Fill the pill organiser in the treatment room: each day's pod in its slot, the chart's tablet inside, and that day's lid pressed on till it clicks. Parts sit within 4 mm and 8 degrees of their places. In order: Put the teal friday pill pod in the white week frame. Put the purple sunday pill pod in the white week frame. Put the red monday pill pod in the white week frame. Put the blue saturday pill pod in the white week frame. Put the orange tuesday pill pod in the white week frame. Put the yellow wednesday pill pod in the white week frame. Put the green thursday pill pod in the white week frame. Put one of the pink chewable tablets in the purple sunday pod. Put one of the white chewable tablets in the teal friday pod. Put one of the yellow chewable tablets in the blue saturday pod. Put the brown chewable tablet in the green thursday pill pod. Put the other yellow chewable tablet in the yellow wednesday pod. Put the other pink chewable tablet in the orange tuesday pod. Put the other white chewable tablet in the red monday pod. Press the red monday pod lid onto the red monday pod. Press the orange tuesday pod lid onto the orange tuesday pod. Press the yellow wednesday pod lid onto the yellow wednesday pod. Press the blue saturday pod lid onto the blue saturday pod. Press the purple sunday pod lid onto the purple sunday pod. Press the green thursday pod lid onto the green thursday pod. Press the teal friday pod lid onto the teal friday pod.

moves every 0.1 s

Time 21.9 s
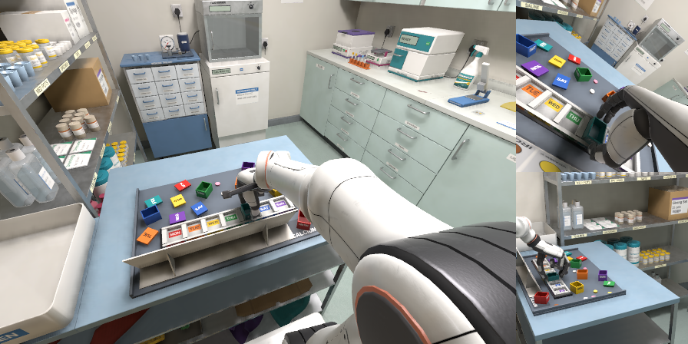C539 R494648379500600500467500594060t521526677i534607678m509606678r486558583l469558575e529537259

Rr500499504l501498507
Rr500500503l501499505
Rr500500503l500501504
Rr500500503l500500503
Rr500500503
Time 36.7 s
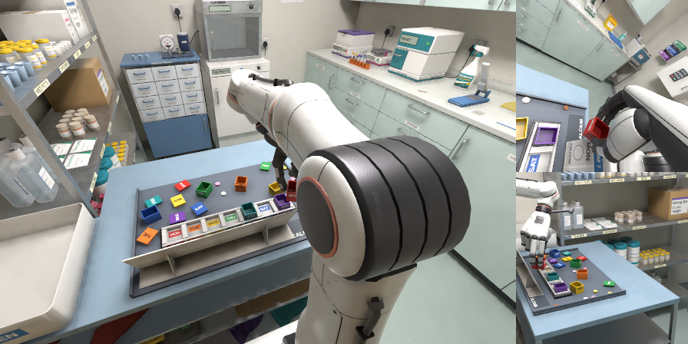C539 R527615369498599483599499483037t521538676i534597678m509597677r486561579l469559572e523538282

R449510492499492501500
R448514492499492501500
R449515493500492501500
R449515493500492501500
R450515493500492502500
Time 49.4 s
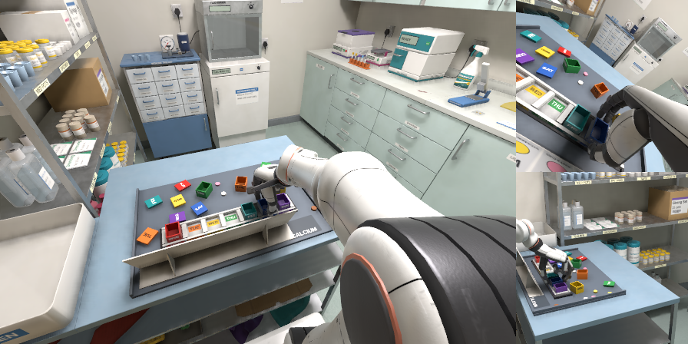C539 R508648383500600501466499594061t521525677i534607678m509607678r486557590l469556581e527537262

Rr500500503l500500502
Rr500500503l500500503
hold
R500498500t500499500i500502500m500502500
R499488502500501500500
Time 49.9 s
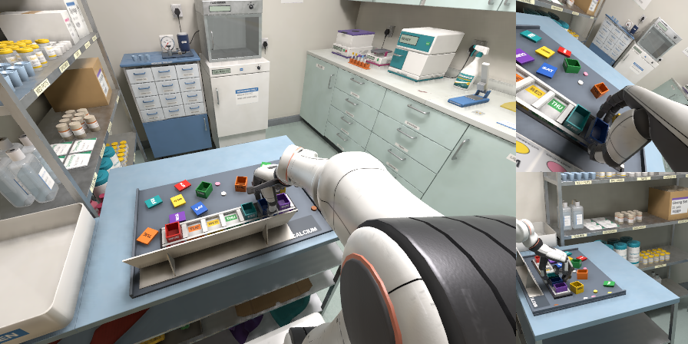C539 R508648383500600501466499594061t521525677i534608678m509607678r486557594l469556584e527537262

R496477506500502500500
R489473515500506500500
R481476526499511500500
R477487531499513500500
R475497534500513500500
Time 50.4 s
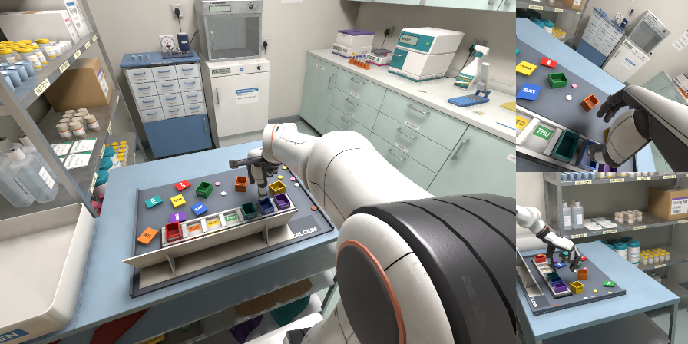C539 R501637394500600499480501598063t521524677i534609678m509609678r486557594l469556584e527537267

R473503535501514500500
R471505537501516500500
R473506535501515500500
R478505530501512500500
R486504520501508500500
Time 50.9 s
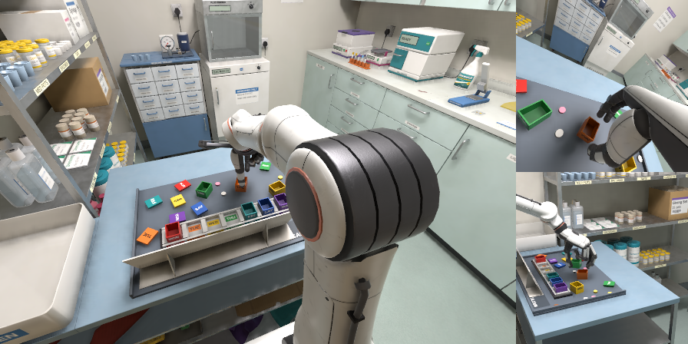C539 R487639413501600499507501600063t521524677i534609678m509609678r486557594l469556584e521539288

R494501508
hold
hold
R501500499
hold
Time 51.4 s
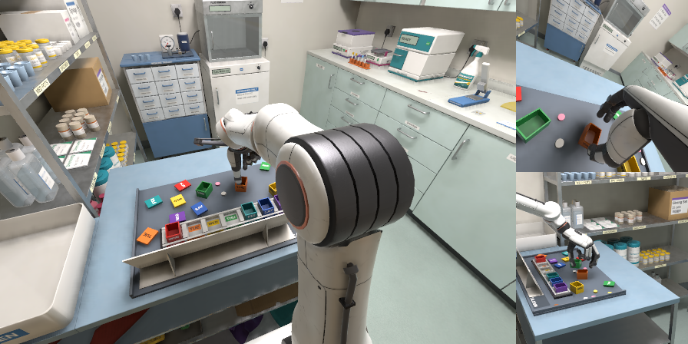C539 R485640415501600499510500600063t521524677i534609678m509609678r486557594l469556584e519539290

hold
R502499499
hold
hold
hold
R501511499
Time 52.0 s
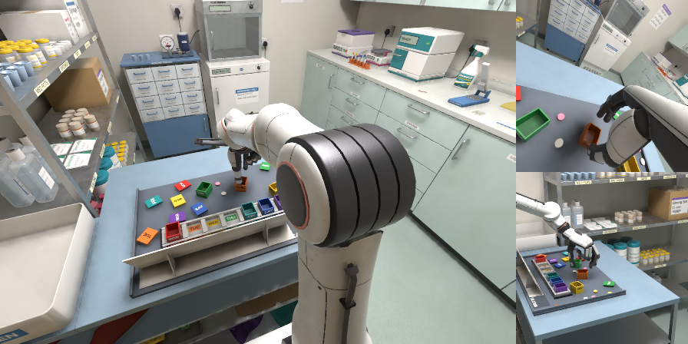C539 R485640415500600500510500600063t521524677i534609678m509609678r486557594l469556584e519539290

R501521499
R500523499
R500517499
R501509499
hold
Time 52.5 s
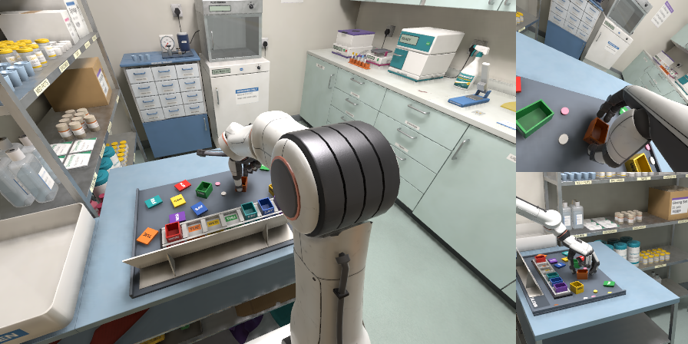C539 R485649415500600499510501600063t521524677i534609678m509609678r486557594l469556584e518540294

hold
R500499499t500504500i500496500m500497500
Rt500509500i500491500m500492500
Rt500502500i500499500m500499500
Rt500506499i499497499m500498499r500500498l501500499
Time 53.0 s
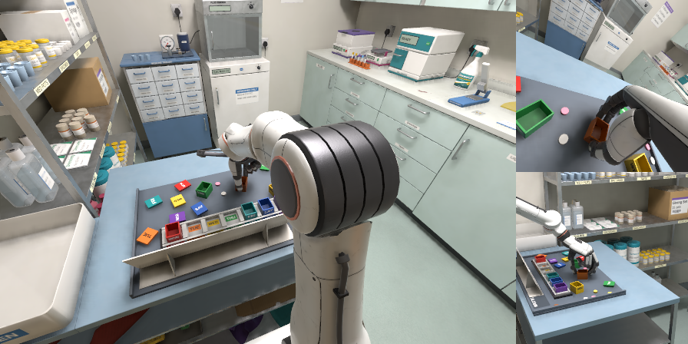C539 R485649415500600500510500600054t522530677i534604678m509605678r486557594l469556584e518540294

Rt500510498i499495499m500496499r500500496l501501496
Rt501514498i499492499m499492499r500500496
Rr500500496l501501496
Rt501511498i500494499r500500496l501501497
Rr500500496l500501497
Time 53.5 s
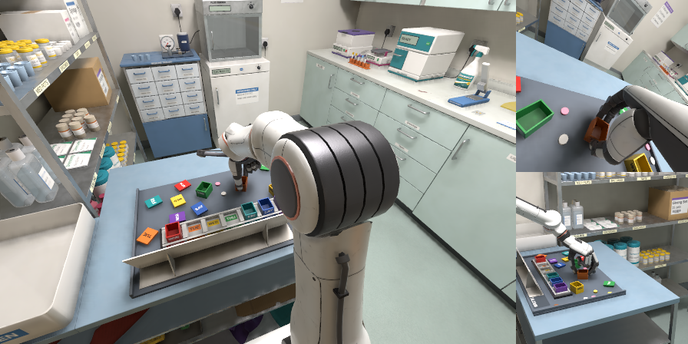C539 R485649415500600500510500600048t521533676i533602678m509602678r486557588l470557579e518540294

Rr500501496l500501497
Rt501511498r500501496l500501497
hold
Rr499501496l500501497
R500498499500500501500
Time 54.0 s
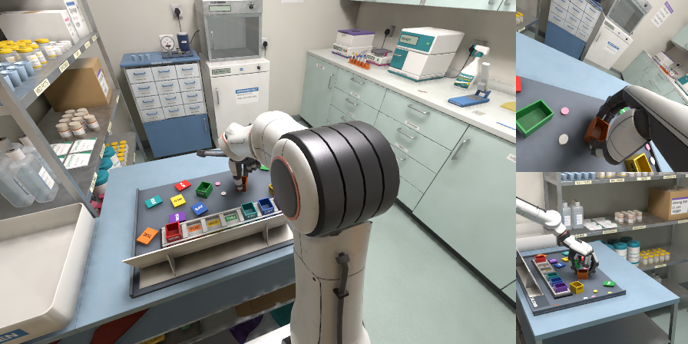C539 R485649415500600500510500600047t521534676i534602678m509602678r486558582l470559574e518540294

R498490495500499501500
R494483488500497500500r500502498l500500498
R485482476500495500500
R478486466500492500500
R474491459500490500500i499493499m500494498r499502499
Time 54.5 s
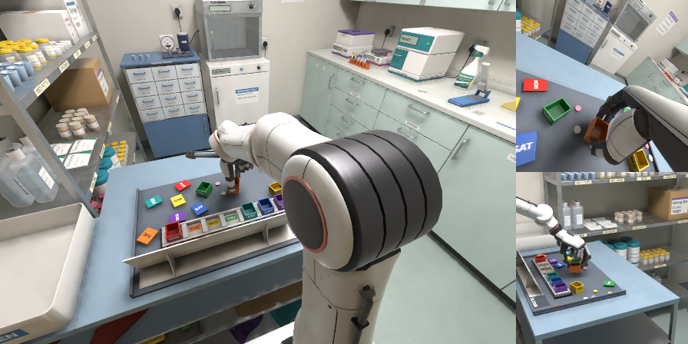C539 R479643406500600500502500600047t521534676i534602678m509603678r486560580l469559572e521538284

R472496457499489500500
R471499456499489500500
R471500456499490500500
R472500456499490500500
R472500457499489501500
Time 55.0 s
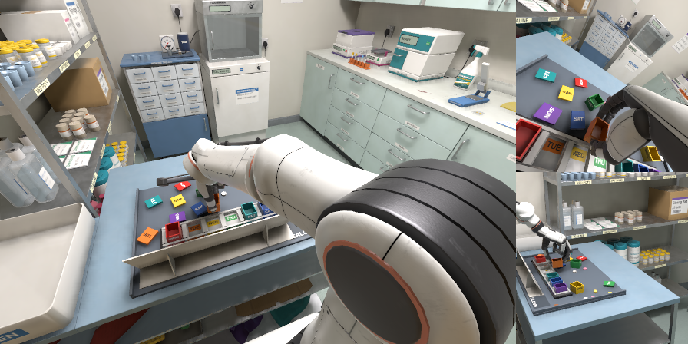C539 R462642380501600501481499598047t522533676i533602678m509602677r485561579l469559572e526537271

R473500459498490501500
R475501462498491501500
R479501467498492501500
R485500476499494501500
R492500487499496500500
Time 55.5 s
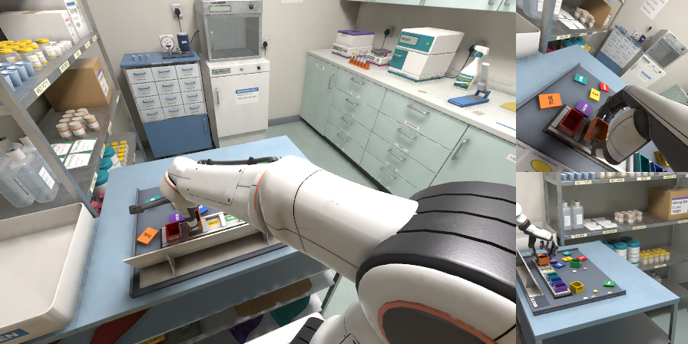C539 R450642363501600501467499594047t522533676i533602678m509602677r485561579l469559572e532537265

hold
R500500500
R501500501499500501500
hold
R501499500
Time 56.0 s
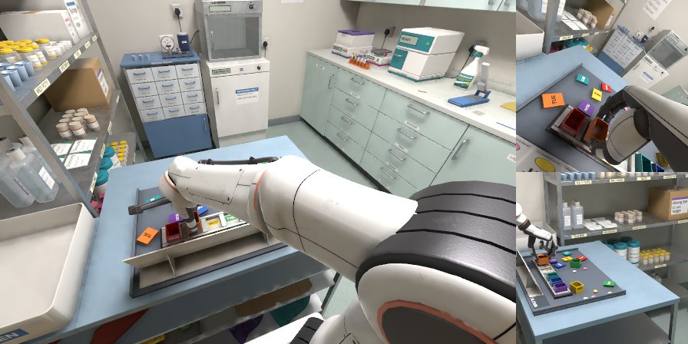C539 R450642363501600500466500594047t522533676i533602678m509602677r485561579l469559572e532537265

hold
hold
R500499500
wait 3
R501507499500501501500
R502514499501501502500
R502515499
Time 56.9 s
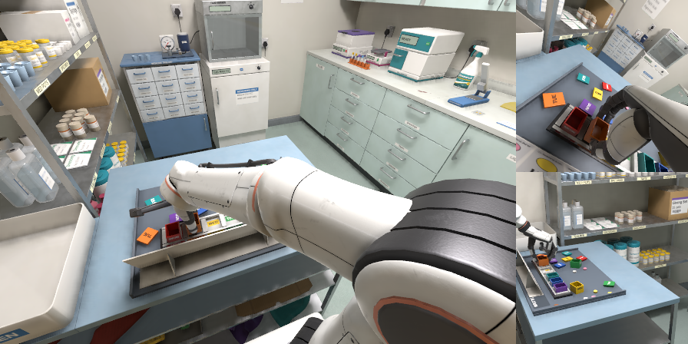C539 R450645363499600500467499594047t522533676i533602678m509602677r485561579l469559572e531537266

R501511499t500509498i500495499m500496499
Rt500503500i500498500m500499500
R501502500t500499500i500501500m500501500
Rt500499500i500502500m500501500
Rt500499500i500502500m500502500
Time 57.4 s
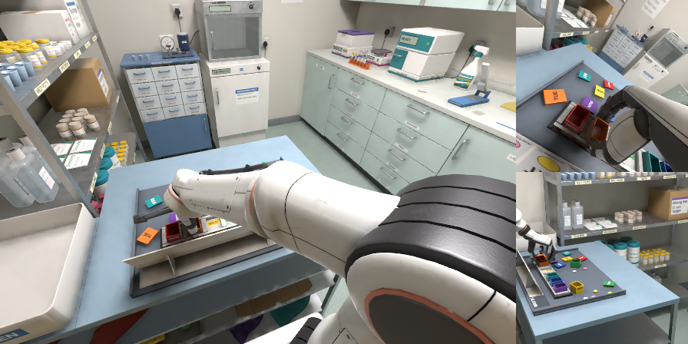C539 R450648363499600501467499594051t521531677i533604678m509604678r485561579l469559572e530537267

Rt500498500i500503500m500503500
Rt500496500i500504500m500504500
Rt500495500i500502500r500499502l500499502
Ri500501500m500501500
Rr500497508l500499506
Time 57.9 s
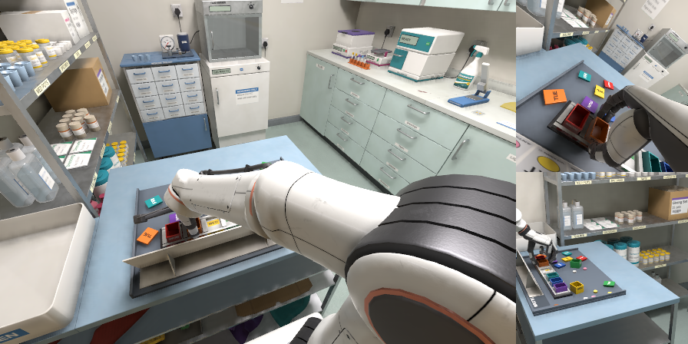C539 R450648363499600501467499594059t521527677i534607678m509607678r485560581l468558574e530537267

Rr501498506l502496506
Rr501497506l502498508
Rr500497505
Rr500498504l500501504
Rr500500503l500500503
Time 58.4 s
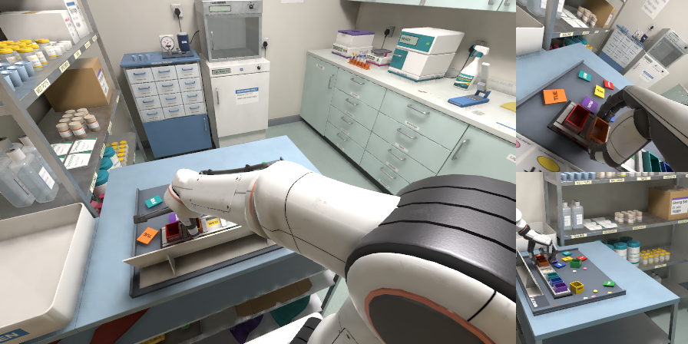C539 R450648363499600501467499594060t521526677i534607678m509607678r486555591l469556583e530537267

R501497500t500498500i500502500m500502500r500501502
R504489502500502500500r500501502
R509480506500505500500t500498500
R519480512500510500500r500501502
R527484517500515500500
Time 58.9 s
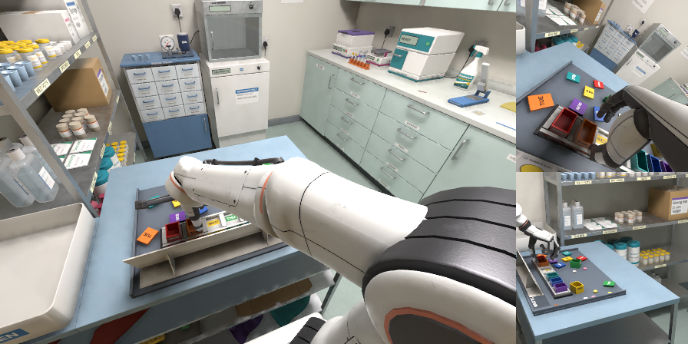C539 R456641367499600501477499597063t521524677i534609678m509609678r486557594l470556584e532537264

R531490520499517499500
R533495521500518499500
R534499522500518499500
R534500522500518499500
R534500522500519499500
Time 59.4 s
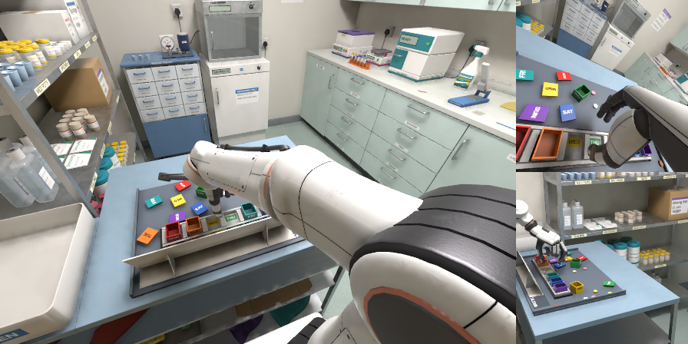C539 R474639378499600500511500599064t521524677i534609678m509609678r486557594l470556584e531537265

R534500522501519499500
R534500521501518498500
R534501521500518498500
R533501522500518499500
R533501522500519499500
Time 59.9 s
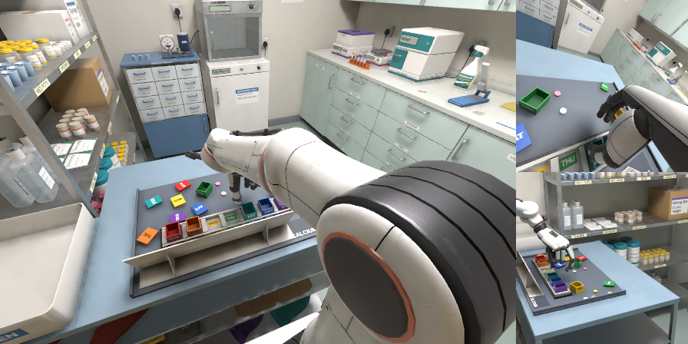C539 R492639390499600500545501589064t521524677i534609678m509609678r486557594l470556584e526537271

R534500522500519499500
R533500522501518499500
R533500521501518498500
R533500521500518498500
R532501520500517499500
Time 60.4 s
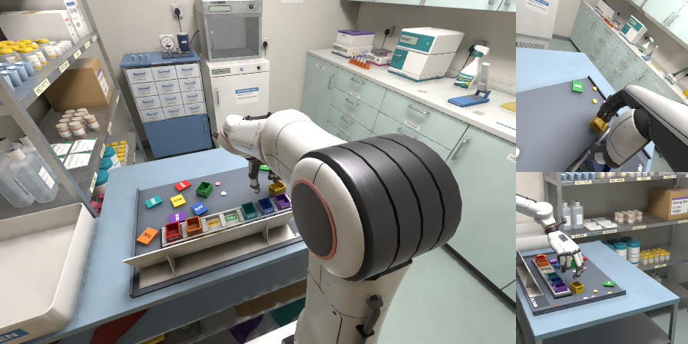C539 R510639401499600499573501569064t521524677i534609678m509609678r486557594l470556584e522538282

R530501519500516499500
R525500516500514499500
R519500512501511499500
R511500506
hold
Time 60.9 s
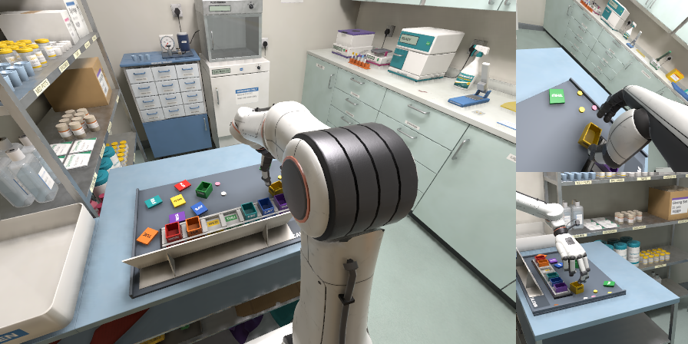C539 R520639408499600500584501554064t521524677i534609678m509609678r486557594l470556584e521540291

R500500500500500499500
R500500499
hold
hold
hold
R500511500
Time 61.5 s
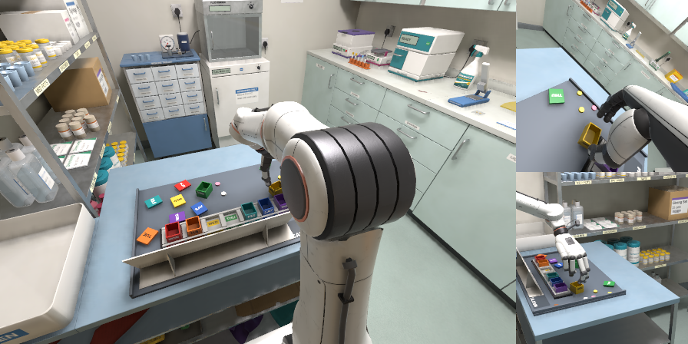C539 R520640408500600500584500554064t521524677i534609678m509609678r486557594l470556584e520540292

R501521500
R501523499
R501516499
R500509499
R500502499
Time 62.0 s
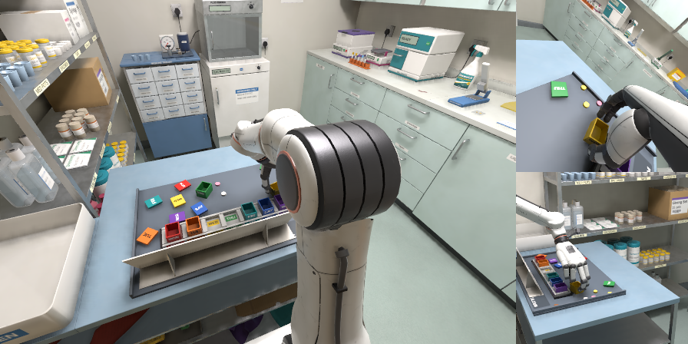C539 R520649408500600499584500554064t521524677i534609678m509609678r486557594l470556584e520541295

hold
Rt500503500i500497500m500497500
Rt500509500i500491500m500492500
Rt500502500i500497500m500497500
Rt500505500i500498500m500498500r500500499l501500499
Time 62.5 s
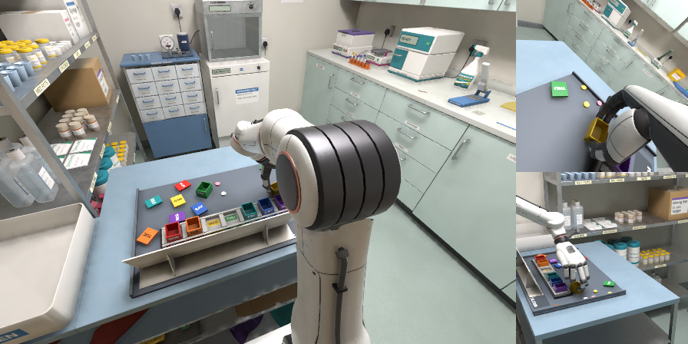C539 R520649408500600500584500554053t521529677i534603678m509604678r486557594l470556584e520541295

Rt501509498i500497499m500497499r500500496l501501496
Rt501514498i499493499m500494499
Rt500499500i500499500m500499500r499500501l500500501
Rt500501500i500498500m500499500r499500502
Rt501506499i500496499m500497499r500501499l500500499
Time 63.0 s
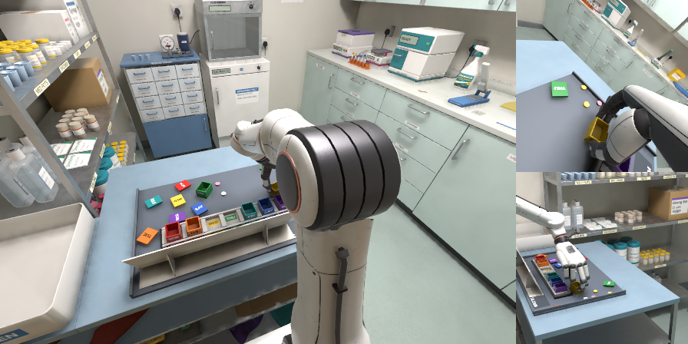C539 R520649408500600500584500554050t521532676i534602678m509603678r486557593l470556584e520541295

Rt501512498i499494499m500495499r500500496
Rr500500496l501501496
Rt501512498m500495499r500500496l501501497
Ri500494499r500501496l501501497
Rr500501496l500501497
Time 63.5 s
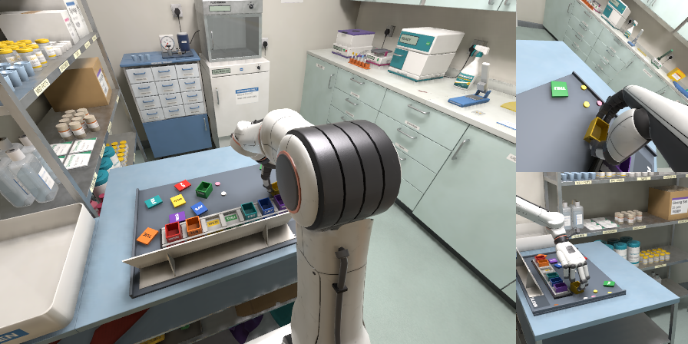C539 R520649408500600500584500554048t521533676i534602678m509602678r486558586l470557578e520541295

Rr500501496l500501497
R501497499
R501487499r500501496l500501497
R499476499
R493472495500496500500
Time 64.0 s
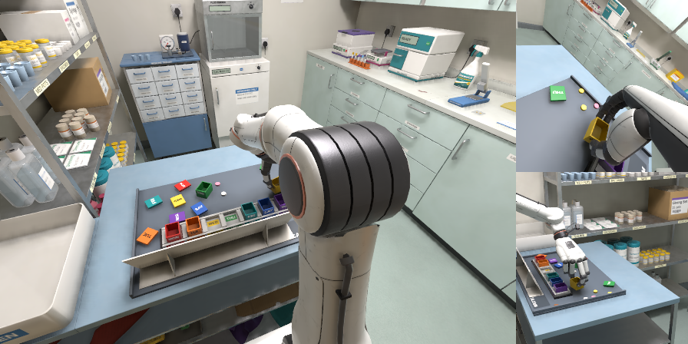C539 R519642407500600500584500555048t521533676i534602678m509602678r486559581l469559574e520540293

R487475490500491500500r499502498l500500498
R481482484500486500500
R476490482500483500500
R474496481500482500500
R474498480500481501500
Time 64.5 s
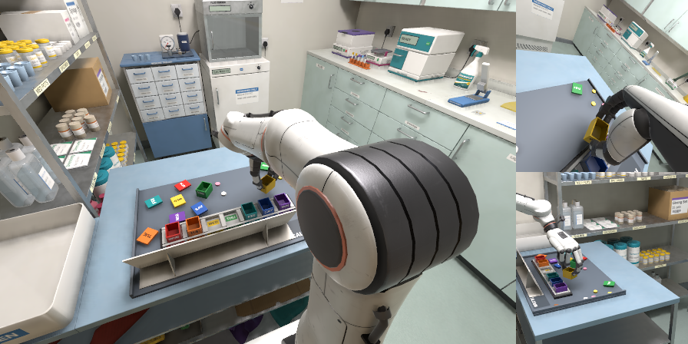C539 R507636399501600500564499577048t521533676i534602678m509602678r486560580l469559572e523537280

R474499480499481501500
R474499480499482501500
R474500480500481501500
R474499480500481501500
R474499481499482501500
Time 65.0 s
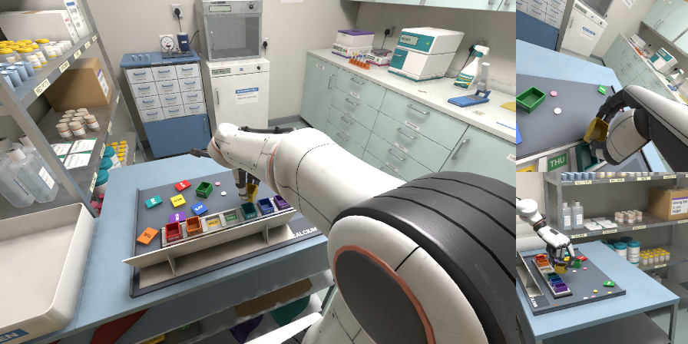C539 R492636388501600500533499594048t521533676i534602678m509602678r486560580l469559572e527537268

R474499481499482501500
R474500481500481501500
R474500480500481501500
R474499481499482502500
R473499481499481502500
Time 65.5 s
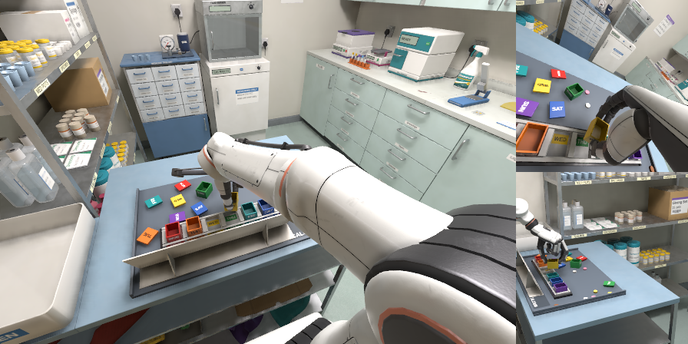C539 R478636378501600500498500600048t521533676i534602678m509602678r486560580l469559572e532537261

R474499481499481501500
R475501481499482501500
R477502483500484501500
R481506486500487501500
R488513491499491501500
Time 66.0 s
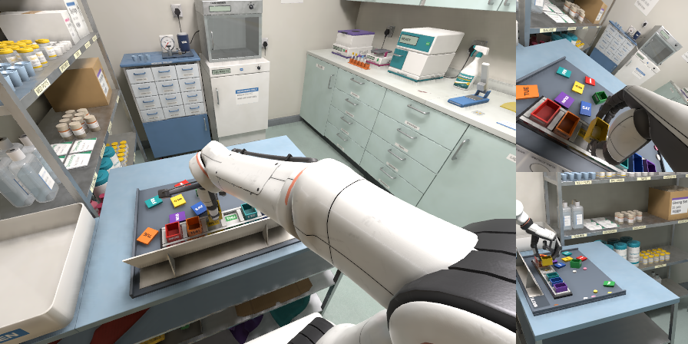C539 R465638369502600501469500595048t521533676i534602678m509602678r486560580l469559572e535538259

R494517495499495502500
R498512499
hold
hold
hold
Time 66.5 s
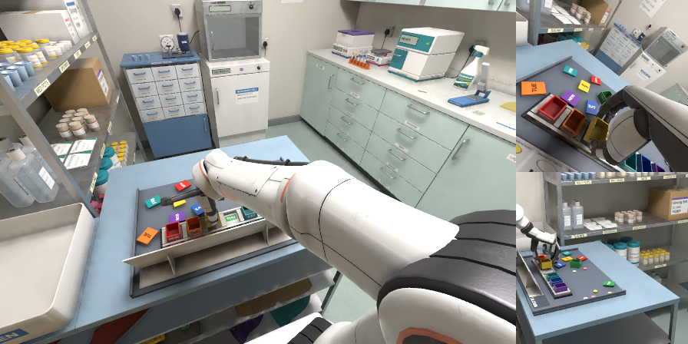C539 R464642368500600500466500594048t521533676i534602678m509602678r486560580l469559572e534538260

R501507499
R501514498
R501515498
R501511499t501509498i499495499m499496499
R501506500t500503500i500498500m500499500
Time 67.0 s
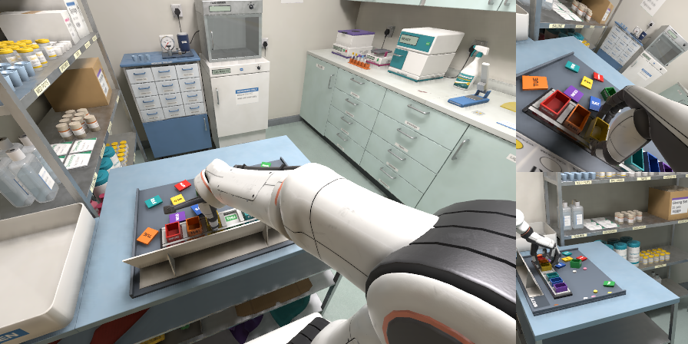C539 R464648368500600500466500594048t522533676i534602678m509602678r486560580l469559572e532537262

Rt500499500i500501500m500501500
Rt500499500
Rt500498500i500502500m500502500
Rt500498500i500503500m500503500
Rt500496500i500504500m500504500
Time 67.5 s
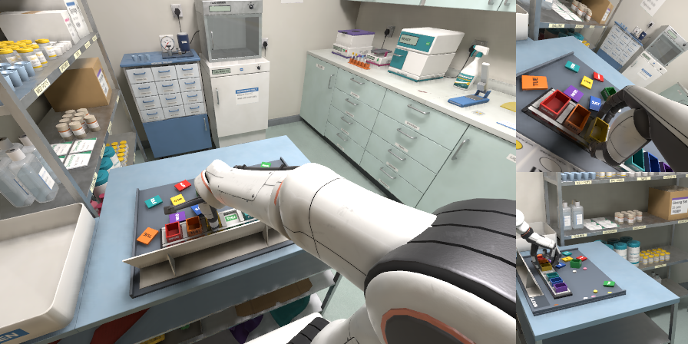C539 R464648368500600500466500594054t521530677i534605678m509605678r486560580l469559572e532537262

Rt500496500i500502500m500502500r500499502l501498503
Ri500501500m500501500r500499505l500498505
Rt500498500r501496507l501496506
Rr500498508l501498507
Rr500500506l501500505
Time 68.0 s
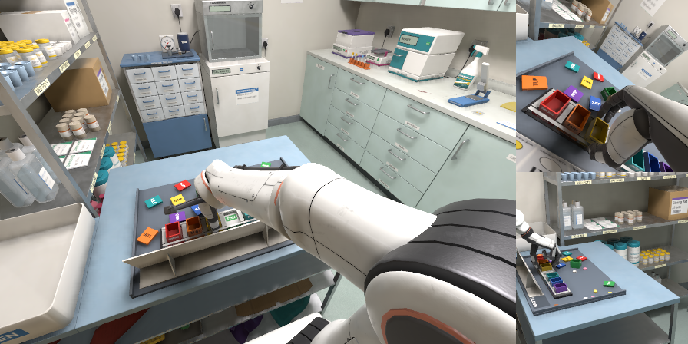C539 R464648368500600500466500594059t521526676i534607678m509607678r486557588l469555580e532537262

Rr500500506l501500505
Rr500500503
Rr500500503l501500502
R501498500t500498500i500502500m500502500r500500502l500500501
R500489502500501500500
R499480505500502501500l500500501
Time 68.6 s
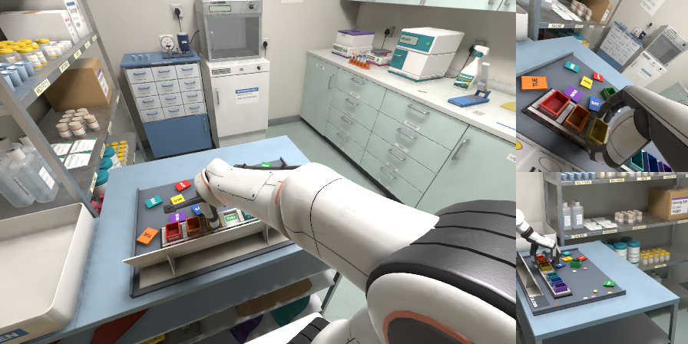C539 R464646368500600500467500594062t521525676i534608678m509608678r486557594l469555584e533537261

R495475513500506500500
R492477522500511500500
R489484529500514500500
R489492532500516499500
R488498534500517499500
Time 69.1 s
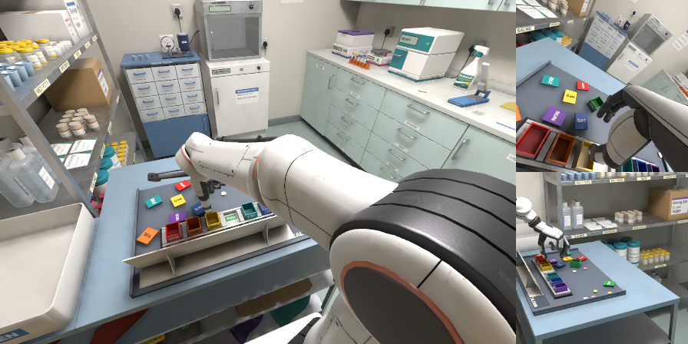C539 R460636381500600499488501599063t521524676i534609678m509609678r486557594l469555585e527537270

R487502534501516500500
R488504534501516500500
R488505533501517500500
R488505532501516500500
R489504529501514500500
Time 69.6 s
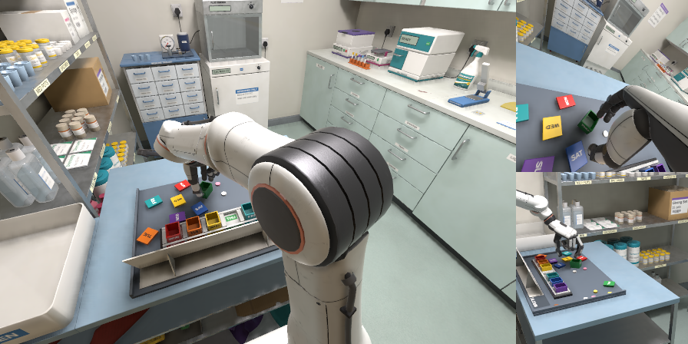C539 R453638399500600499519501598063t521524676i534609678m509609678r486557594l469555585e512540289

R492503524501512500500
R495502517501509499500
R497501509
R499500502501501500500
hold
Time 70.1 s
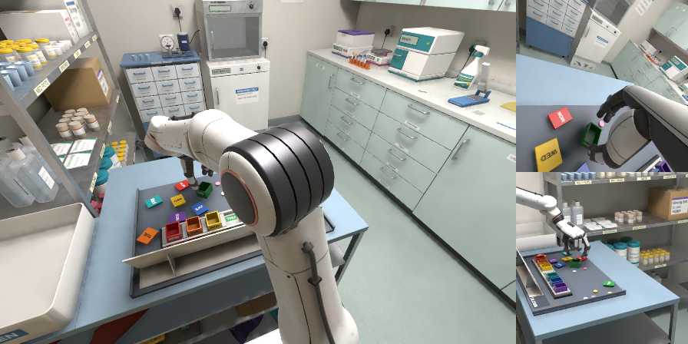C539 R450640407501600500532500595063t521524676i534609678m509609678r486557594l469555585e505544297

hold
hold
R502499500
hold
R503498499
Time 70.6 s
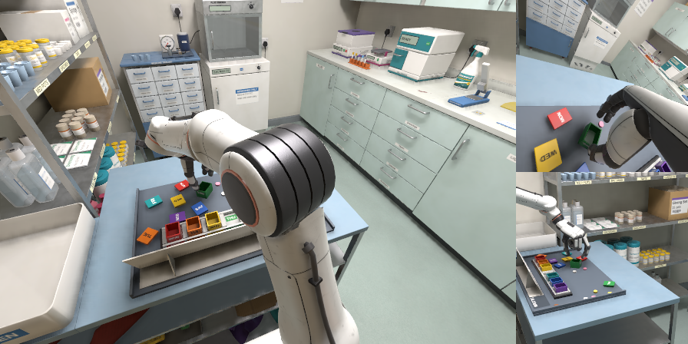C539 R450640407500600500532500595063t521524676i534609678m509609678r486557594l469555585e505544297

hold
hold
hold
R501511500
R501521500
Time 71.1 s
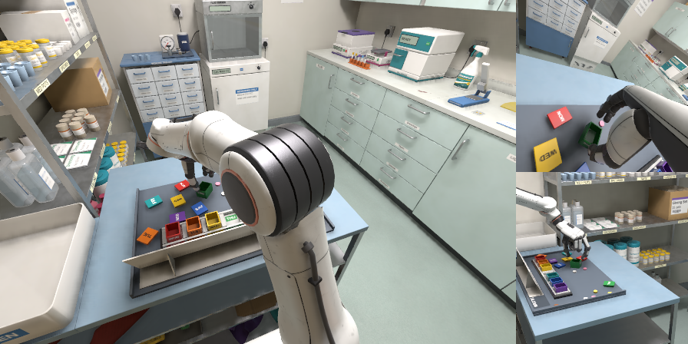C539 R451643407500600500532500595063t521524676i534609678m509609678r486557594l469555585e505544297

R501523499
R501517499
R501509499
R501502499
hold
Rt500503500i500497500m500497500
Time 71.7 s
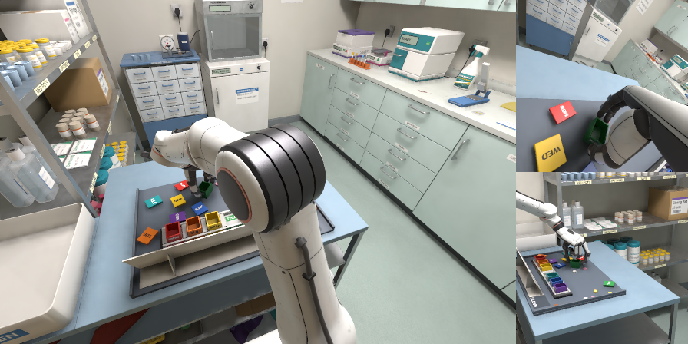C539 R451649407500600500532500595063t521524676i534609678m509609678r486557594l469555585e504545299

Rt500509500i500492500m500492500
Rt500501500i500499500m500499500
Rt501505500i499498500m500498500r500500498l501500499
Rt500501500i500498500m500498500r499500500l501500500
Rt500504500i500495500m500495500
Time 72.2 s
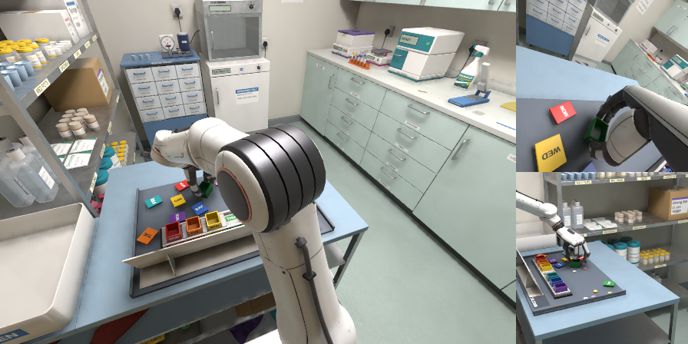C539 R450649407500600500532500595052t521531677i533604678m509604678r486557593l470555584e504545299

Rt500504500i500495500m500495500r500500501
Rt501500500i500499500m500499500
Rt501505499i500498499m500498499r500500499l500500499
Rt501510498i499496499m499496498r500500496l500500496
Rt501513498i499494499m499495498l501500496
